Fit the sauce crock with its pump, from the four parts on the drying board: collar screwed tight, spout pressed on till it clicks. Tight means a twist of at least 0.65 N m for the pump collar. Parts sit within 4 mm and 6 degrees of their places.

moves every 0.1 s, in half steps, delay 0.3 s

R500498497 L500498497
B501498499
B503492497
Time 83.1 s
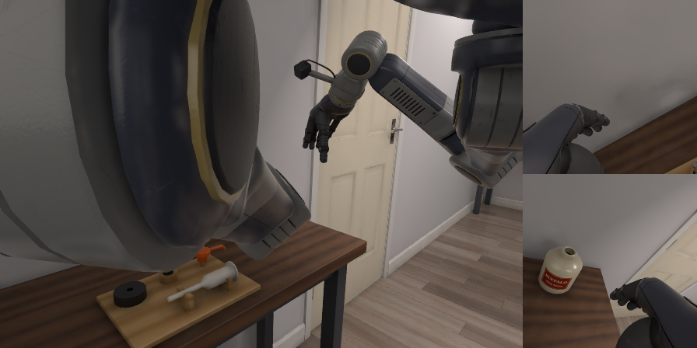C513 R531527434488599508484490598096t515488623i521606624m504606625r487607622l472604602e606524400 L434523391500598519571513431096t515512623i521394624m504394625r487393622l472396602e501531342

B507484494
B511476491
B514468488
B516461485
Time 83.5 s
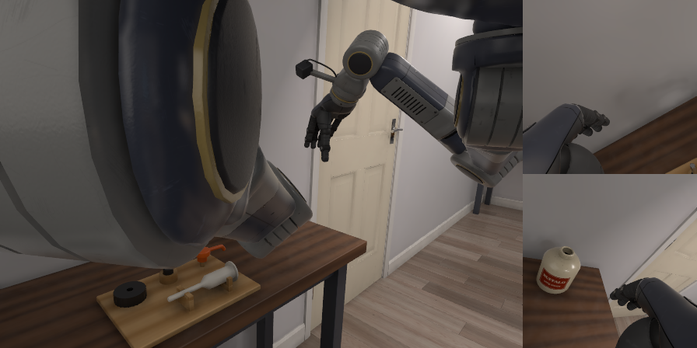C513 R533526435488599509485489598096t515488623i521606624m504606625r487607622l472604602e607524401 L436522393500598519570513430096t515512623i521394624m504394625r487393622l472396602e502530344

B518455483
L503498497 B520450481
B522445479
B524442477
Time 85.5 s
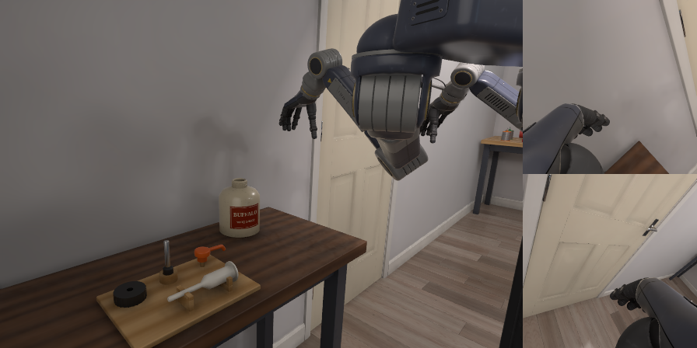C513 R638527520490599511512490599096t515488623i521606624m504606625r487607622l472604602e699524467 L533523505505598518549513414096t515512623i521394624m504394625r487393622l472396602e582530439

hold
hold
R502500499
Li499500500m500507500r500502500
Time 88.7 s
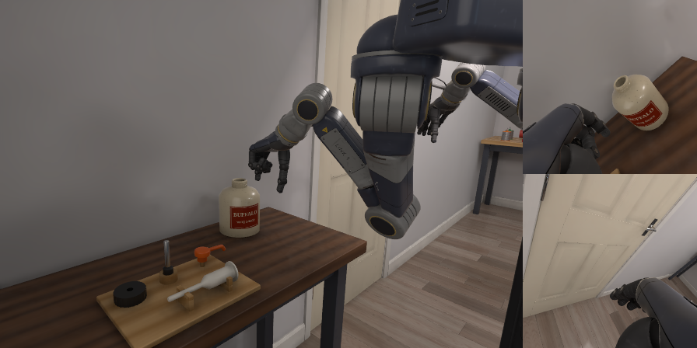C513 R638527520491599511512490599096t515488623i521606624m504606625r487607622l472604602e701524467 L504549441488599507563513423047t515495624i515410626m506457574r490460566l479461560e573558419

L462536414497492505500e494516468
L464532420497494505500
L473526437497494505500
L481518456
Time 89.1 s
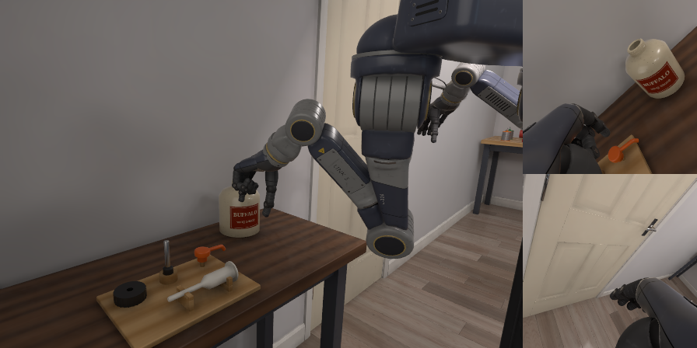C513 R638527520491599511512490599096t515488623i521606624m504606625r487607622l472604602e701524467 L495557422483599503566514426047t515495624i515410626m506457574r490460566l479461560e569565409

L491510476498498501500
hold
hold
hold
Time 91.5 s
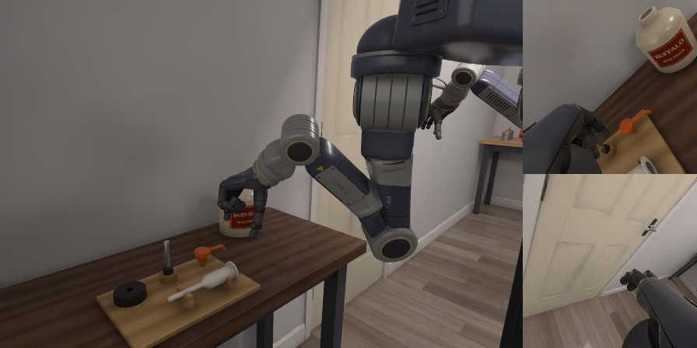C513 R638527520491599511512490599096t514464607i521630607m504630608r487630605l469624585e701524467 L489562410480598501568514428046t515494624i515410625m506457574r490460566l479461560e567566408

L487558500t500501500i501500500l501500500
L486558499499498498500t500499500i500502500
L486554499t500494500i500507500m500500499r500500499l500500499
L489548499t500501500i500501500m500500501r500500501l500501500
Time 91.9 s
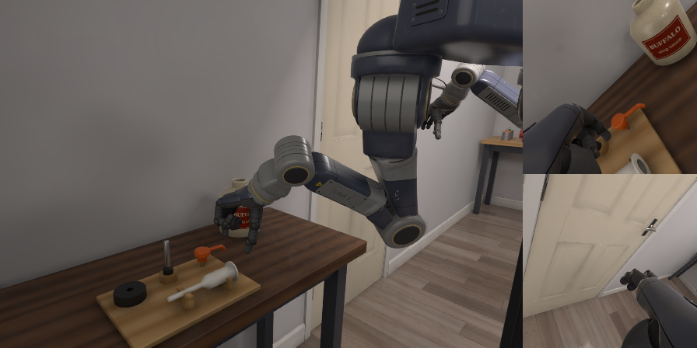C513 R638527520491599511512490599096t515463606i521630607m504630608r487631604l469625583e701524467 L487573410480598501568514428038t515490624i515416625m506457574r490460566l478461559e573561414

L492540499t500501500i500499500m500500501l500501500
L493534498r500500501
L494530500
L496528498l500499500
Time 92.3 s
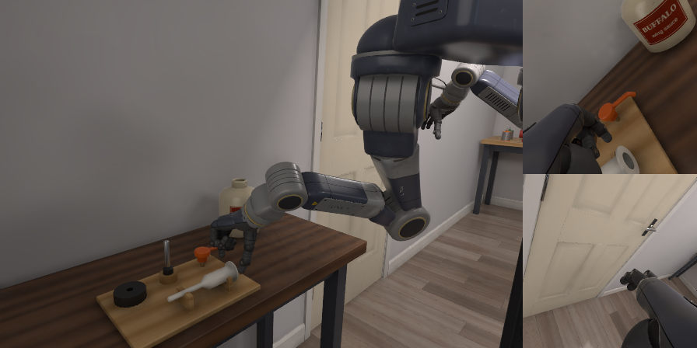C513 R638527520491599511512490599096t515463606i521630607m504630608r487631604l469625583e701524467 L485584410481598500569513429035t515488625i515419625m506457574r490460566l479461559e576558417

L497520497
hold
hold
Lt500499500i500502500
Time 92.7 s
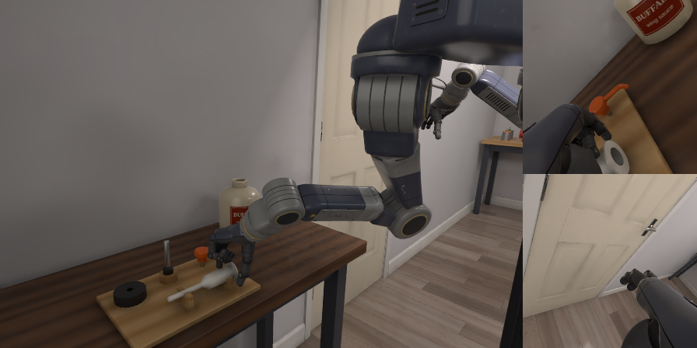C513 R638527520491599511512490599096t515463606i521630607m504630608r487631604l469625583e701524467 L484591410481598500569513429037t515489624i515418625m506457575r490460566l479461560e577558418

Lt500495500i500505500
hold
Lt500496500i500505500
Lt500496500i500505500
Lt500496500i500505500
Lt500496500i500505500
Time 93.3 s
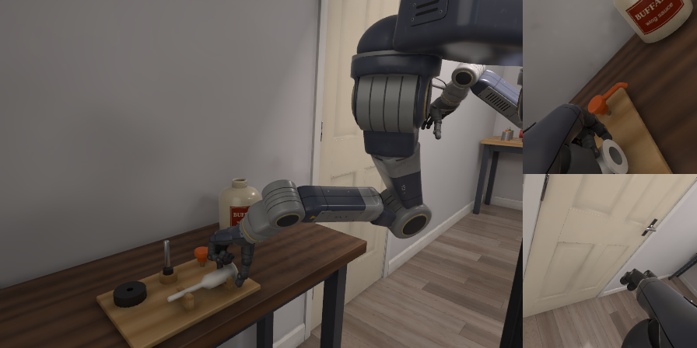C513 R638527520491599511512490599096t515463606i521630607m504630608r487631604l469625583e701524467 L483591411481598500569513429032t515486625i515422625m506457575r490460566l479461560e577558418

Lt500496500i500505500
Lt500496500i500505500
Lt500495500i500505500
Lt500495500i500505500
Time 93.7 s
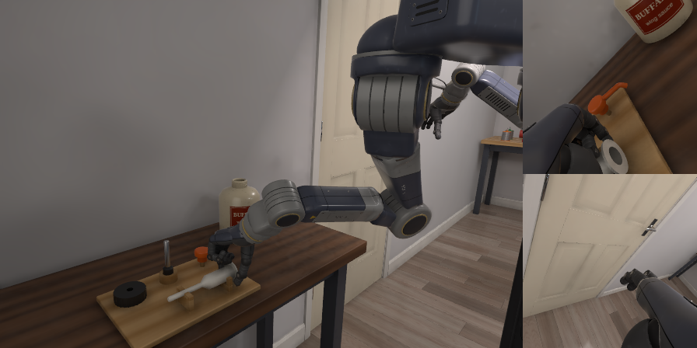C513 R638527520491599511512490599096t515463606i521630607m504630608r487631604l469625583e701524467 L483591411481598500569513429025t515482625i515427625m506457575r490460566l479461560e577558418

Lt500495500i500506500
Lt500495500i500506500
Lt500495500i500504500
Lt500496499i500504499m500500499r500500499
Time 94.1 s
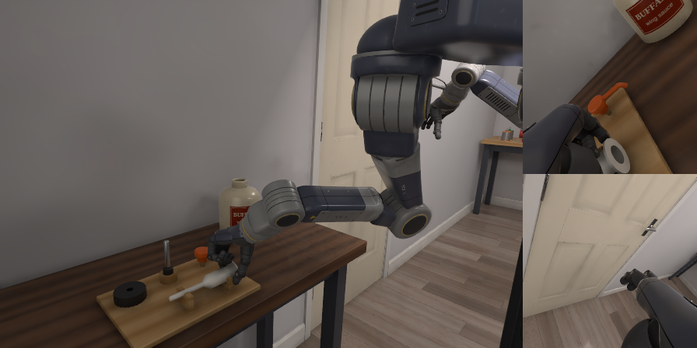C513 R638527520491599511512490599096t515463606i521630607m504630608r487631604l469625583e701524467 L483591411481598500569513429017t515476625i515433626m506457575r490460566l479461560e577558418

Lt500492498i501509497m500500497r500500497l500500498
Lt501488497i502513496
R485502494500498503500 L499488498t501488497i502512496m500500497r500500497l501500497
R465508493499496508500 L497468497m500500497r500500497
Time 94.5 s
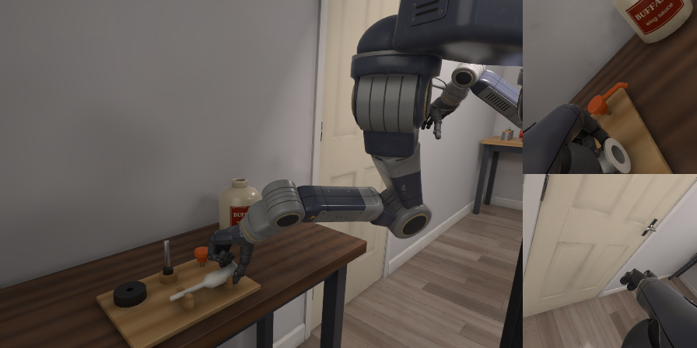C513 R638527520491599511512490599096t515463606i521630607m504630608r487631604l469625583e701524467 L483591411481598500569513429013t515474625i515436626m506456574r490460566l479461560e577558418

R443516491496492514500 L491450492509498495500m500500497l501499498e469526476
R422522488494490518500 L486436486519494489500m500500497r500500497l500500498e440544454
R409526485494490521500 L480432480526490484500
R406528485495488522500e459532514 L478436477529490481500m500500497r500500497l500500498
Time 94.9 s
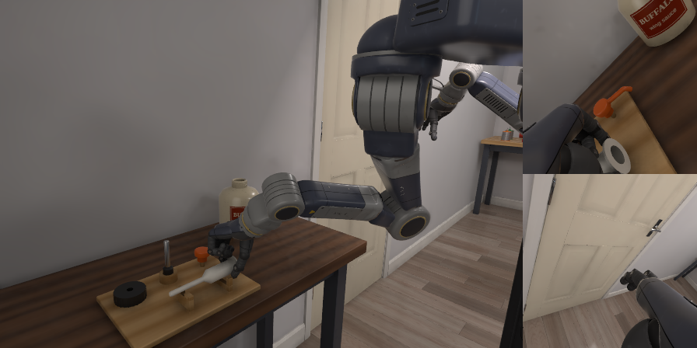C513 R633528520486598510510491599096t515463606i521630607m504630608r487631604l469625583e699525468 L483587411481598501569514429012t515473624i516437625m506456570r490460562l479461556e576558417

R417524486497490521500e465528508 L482446479526492481500
R433520489497492518500 L489458483523494483500m500500497r499499497l500499498
R443518491497492515500 L493464488520494486500e477508339
R437520490497492515500 L490458495522492486500m500500497l500499498e473488347
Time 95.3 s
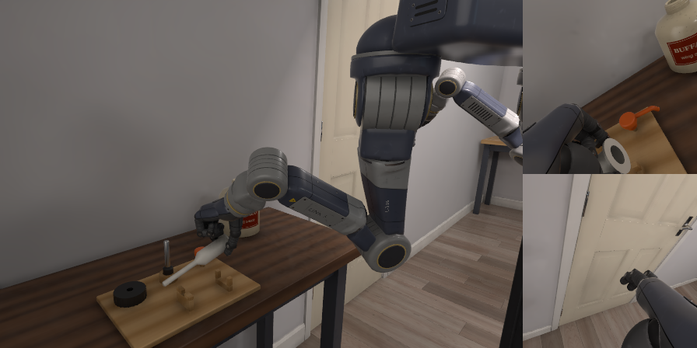C513 R612534517470595504502497600096t515463606i521630607m504630608r487631604l469625583e691531472 L479572407493598518575517437012t515473624i516437625m506456567r491460559l479460554e561569402

R422524488495490519500 L488442505527490482500e457478369
R410528487495488522500 L489432515530490480500i501510497m500499498r500498499l500499499
R406530488495488522500 L490424532531490481500
R406530488495488522500e458530496 L496422548530488483500
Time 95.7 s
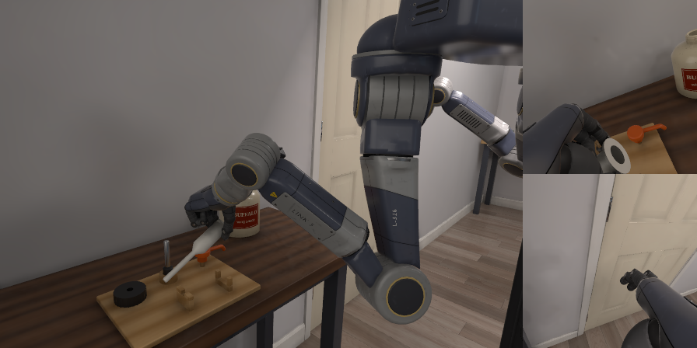C513 R598539515459591499497499600096t515463606i521630607m504630608r487631604l469625583e684537473 L478563406503594533581517443012t515473624i515437625m506456564r490459557l478459552e554571367

R407530486494488524500e459526495 L503422560529490481500
R407530486494488524500e459528492 L507424567527490482500
R406530488495490525500e457528492 L507424570527490482500
R406530488495490525500e457524492 L505426571527490482500
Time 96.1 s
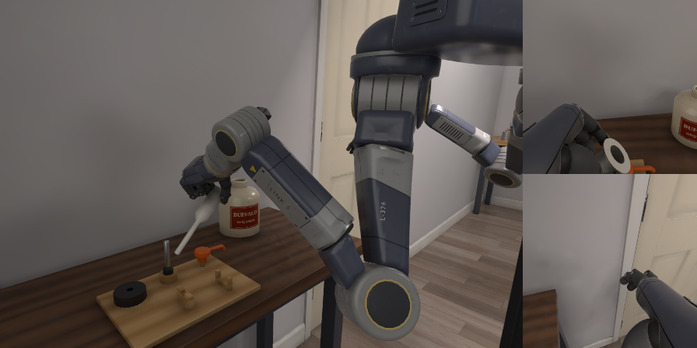C513 R576545512445583491487502599096t515463606i521630607m504630608r487631604l469625583e674544473 L477546416513584553587516453012t515473624i515437625m506455562r490457556l478458551e541565350

R407530486497488524500e457520492 L506432576527490482500
R409530488497488524500e455516493 L509440582526490484500
R407530489494490524500e452512496 L511452590526492484500
R407530489494490524500e449508498 L510466596524492485500
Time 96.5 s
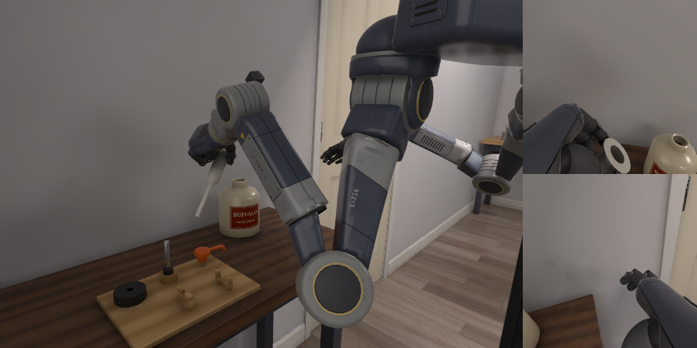C513 R554552509432571481477504597096t515463606i521630607m504630608r487631604l469625583e665549472 L478529432519569569592512462012t515473624i515437625m506455562r490457556l478458551e525559347

R407528489495490525500e449504501 L510480599521492488500e452484536
R407528489495490525500 L511492600519492489500e452478533
R410528489497490524500 L511502603517492489500e454478539
R420524489497490521500 L511506603515494490500e458480546
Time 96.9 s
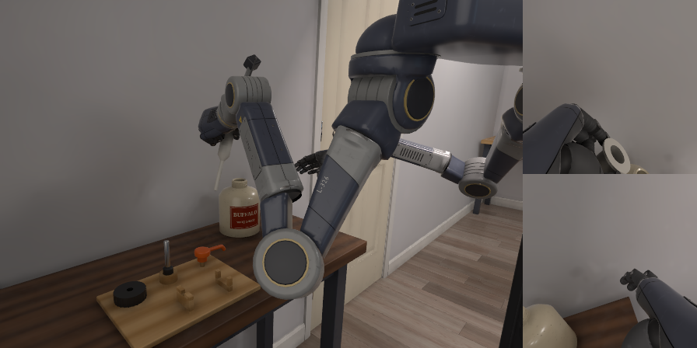C513 R533559506423558472468503595096t515463606i521630607m504630608r487631604l469625583e654551472 L480520454522554581595507470012t515473624i515437625m506455562r490457556l478458551e511555354

R438518492496492517500 L511508600514494491500e461482553
R462510498499496511500 L511508590514494491500e466482552
R486502502500500506500 L510506570510496494500e470478539
L508504543507496496500e476476521
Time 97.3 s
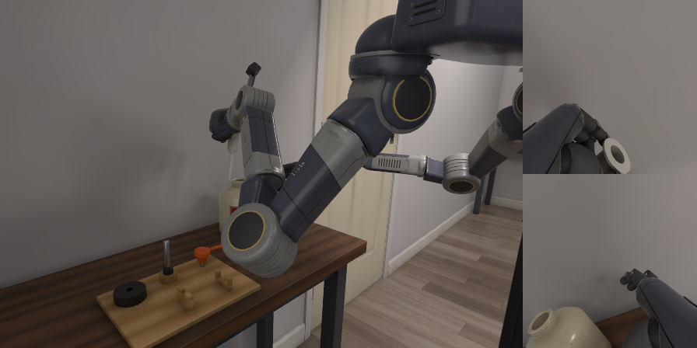C513 R513564503418544463459501591096t515463606i521630607m504630608r487631604l469625583e642549474 L482520477523542588597502474012t515473624i515437625m506455562r490457556l478458551e501550363

L503500516
L501500502
hold
hold
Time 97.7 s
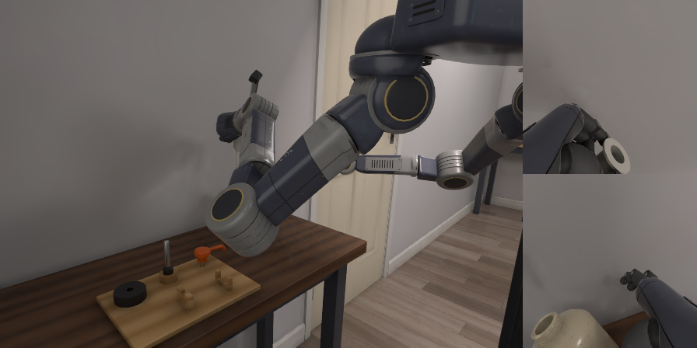C513 R509565503417541462458500591096t515463606i521630607m504630608r487631604l469625583e638546475 L484521491522535591597499477012t515473624i515437625m506455562r490457556l478458551e494545371

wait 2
R504496499
R505496496 L504496499
R505496496
L503498497
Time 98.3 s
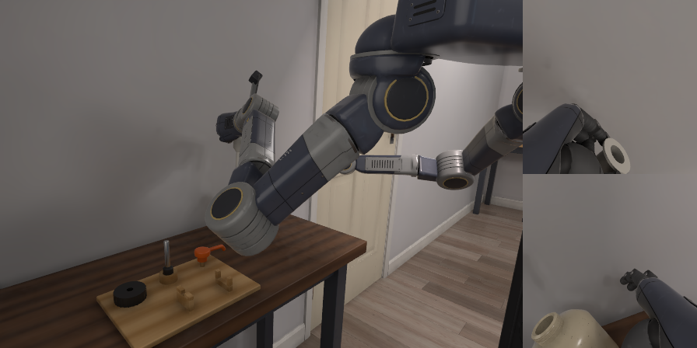C513 R509565503417541462458500591096t515463606i521630607m504630608r487631604l469625583e638546475 L483521491522534591597499477012t515473624i515437625m506455562r490457556l478458551e494545371

L503498497
hold
L502498499510500499500
L502500499520500496500
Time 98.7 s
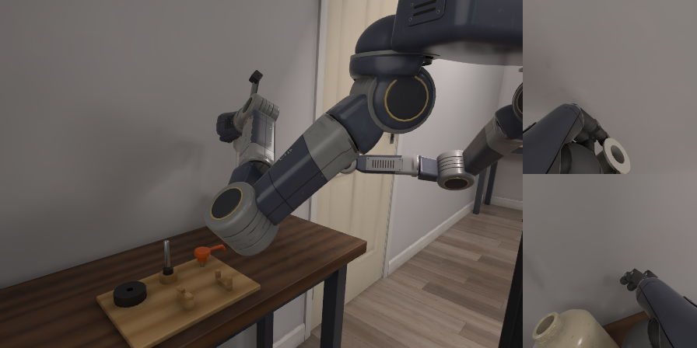C513 R510565503417541462458500591096t515463606i521630607m504630608r487631604l469625583e638547475 L483521491522534591597499477012t515473624i515437625m506455562r490457556l478458551e494545371

L503500500525500495500e535536492
L501500502523500496500e528528490
L501512502519500497500e524520488
L503528500512500498500e527522488
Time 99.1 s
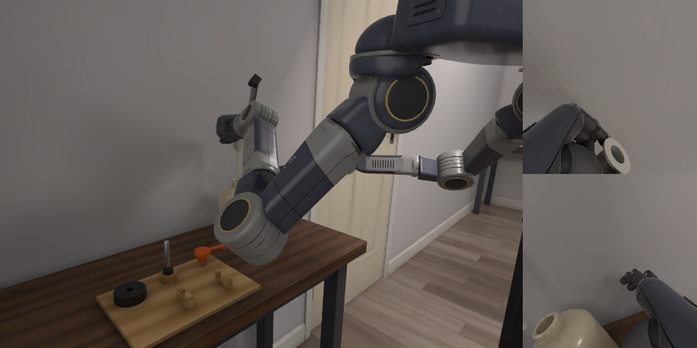C513 R510565503417541462458500591096t515463606i521630607m504630608r487631604l469625583e638547475 L483520491522525594597500477012t515473624i515437625m506455562r490457556l478458551e497549370

R502498499 L502538499506500498500e532524491
L503544497e533524493
L503560497e539526491
L503574497e543528490
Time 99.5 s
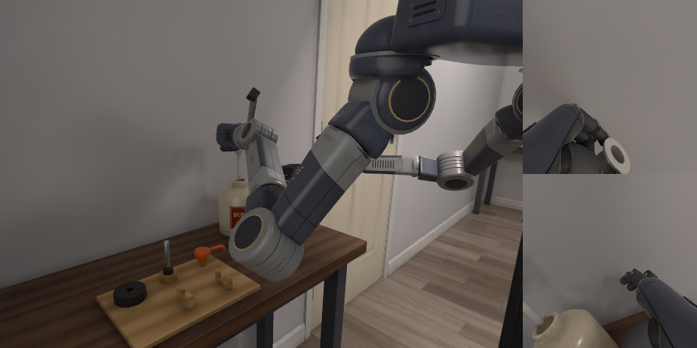C513 R510565503417541462458500591096t515463606i521630607m504630608r487631604l469625583e638547475 L483524492523513596597500477012t515473624i515437625m506455562r490457556l478458551e503554368

L503568500e540522492
L503556500e530516495
L503548497
L503546497
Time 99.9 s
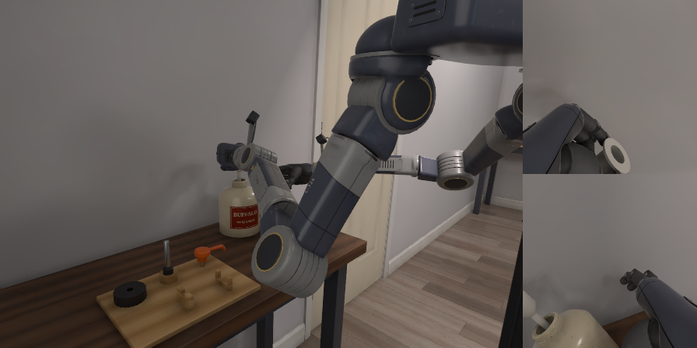C513 R510565503417541462458500591096t515463606i521630607m504630608r487631604l469625583e638547475 L483538491523513597597500477012t515473624i515437625m506455562r490457556l478458551e512560365

L503548497
L503550497
L502540499
L502526499t500491498i501509498
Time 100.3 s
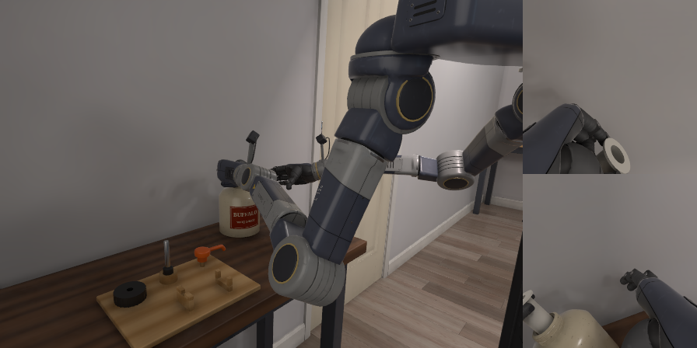C513 R510565503417541462458500591096t515463606i521630607m504630608r487631604l469625583e638547475 L483549492523513597597500477012t515473624i515437625m506455562r490457556l478458551e519563364

L502514499500500503500t500497499i500503499
L502510499500500503500t500501500i500499500
L501510502t500502500i500498500
L500510500t500503500i500497500
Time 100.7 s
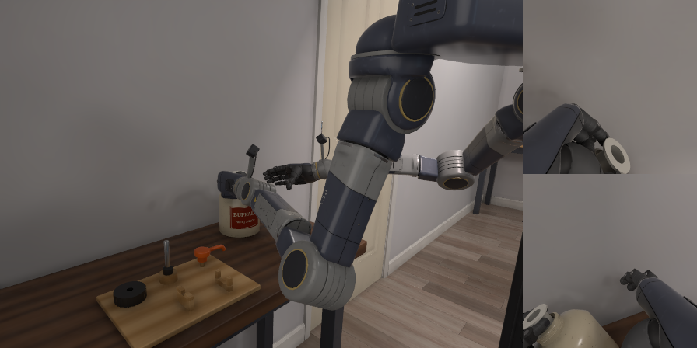C513 R510565503417541462458500591096t515463606i521630607m504630608r487631604l469625583e638547475 L483556491523513597597501477012t515473624i515436625m506455562r490457556l479458551e523565363

L500512500t500504500i500496500
Lt500510500i500489500m500501505r500502503l499501503
L501512502t501517500i500481500m500502507r500502507l500503505
Lm500502508l499502508
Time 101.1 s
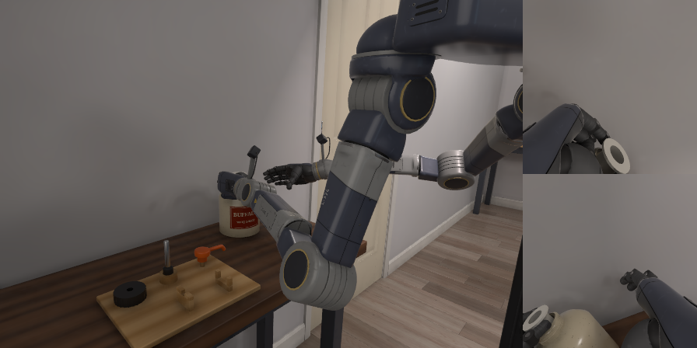C513 R510565503417541462458500591096t515463606i521630607m504630608r487631604l469625583e638547475 L483557491523513596597503477017t515476624i515433625m506455562r490457556l479458550e523565363

L498512501502500496500m500500506r500500503l498501507
L498510501500500494500t500503500m500499504r501500502l498501507
L498498501m500499503r501500502l498500507
L498480501l498499507
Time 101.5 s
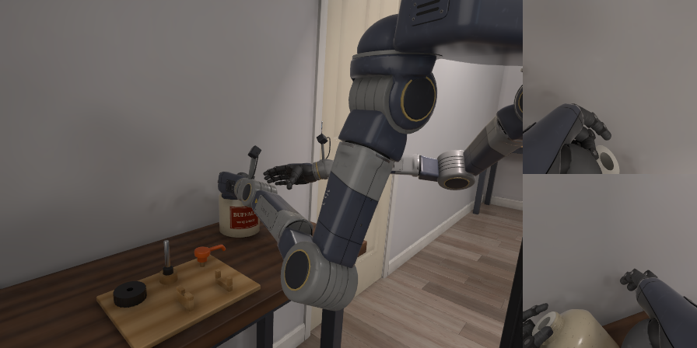C513 R510565502417541462458500591096t515463606i521630607m504630608r487631604l469625583e638547475 L484557491522514596597503477041t515492624i515415625m506457570r490459562l479461555e523565364

L494462487r500500502l498498505
L489448468l500499500
L483448452l501500498
L482454445l502500498
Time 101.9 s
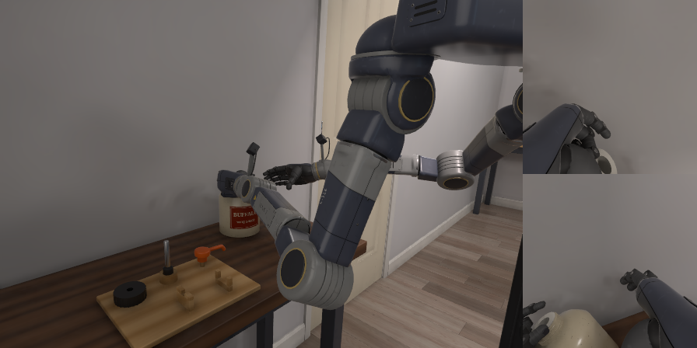C513 R510565503417541462458500591096t515463606i521630607m504630608r487631604l469625583e638547475 L483555491523514596597500477043t515494625i515414625m506456574r491459565l477462563e522565364

L483466452r499500500l501500498
L487478466l501500498
L496488483
hold
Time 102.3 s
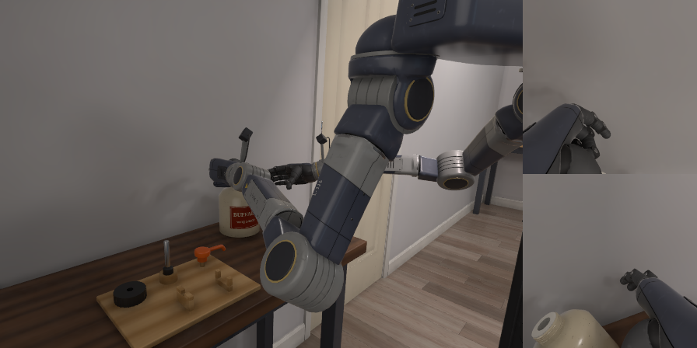C513 R510565503417541462458500591096t515463606i521630607m504630608r487631604l469625583e638547475 L479545481523513597597500477043t515494625i515414625m506456574r491459566l478461562e516558354

hold
hold
Lt500501500i501497500m500500503
Lt500507501i503491501m499497520
Lt500513500i506485500m498476542
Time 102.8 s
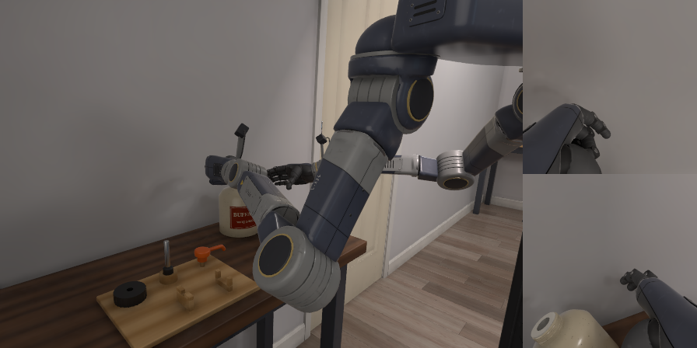C513 R510565503417541462458500591096t515463606i521630607m504630608r487631604l469625583e638547475 L477543478523513596597500477043t515494625i515414625m506456574r490459566l479461560e513554349

Lt500516498i506486499m499451545
Li506491498m501443528
Li503496499m502464508
Lm501482500
